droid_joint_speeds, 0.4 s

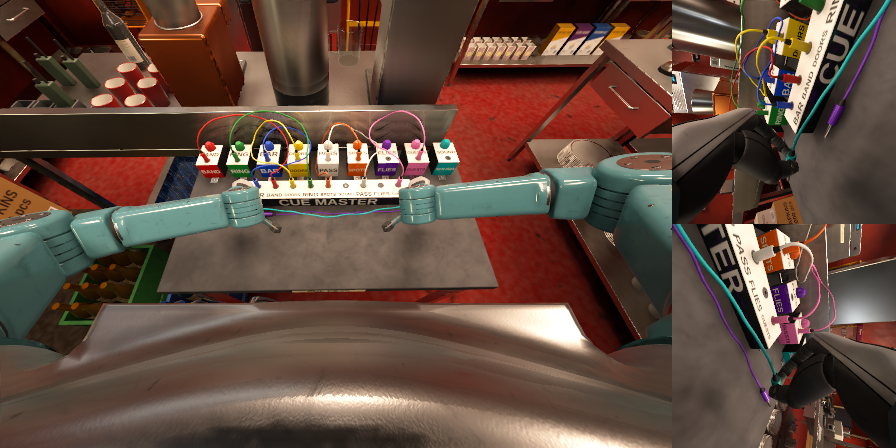R joints 70 38 -108 111 17 -96 75, 434 -256 84, 2 -59 -81, 100 2 0, 2, tips 15 34 124, 16 58 126, 6 44 66. L joints 49 43 -84 112 5 -99 60, 425 278 83, -1 58 -81, -100 -2 -1, 2, tips 15 -35 124, 16 -59 126, 7 -44 66. Torso joints 454. Base. Head 0 62. Camera 92 0 611, 47 0 -88, 0 -100 0

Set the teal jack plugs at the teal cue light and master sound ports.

[0.34, 0.52, 0.40, 0.27, 0.59, 0.26, 0.00, 1.00, 0.001, 0.014, -0.005, 0.002, -0.014, -0.005, 0.000, 0.003, -0.005, 0.25, -0.07, 0.47, 0.19, 0.62, -0.22, 0.21, 1.00, 0.000, 0.008, 0.003, 0.001, -0.007, 0.003, 0.000, 0.000, -0.007, -0.001, 0.000, 0.000, 0.000, 0.00, 0.00]
